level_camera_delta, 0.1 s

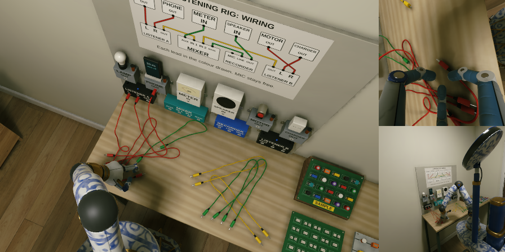R -215 1244 301, 52 83 21, -78 56 -29, 26, tips 0 -21 133, 18 11 133, -18 11 132. Base. Camera 1282, 1 93 38, 100 -1 0

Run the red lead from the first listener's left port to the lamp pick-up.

R501500500500500500501t500500500i500500500m500500500 B500500500
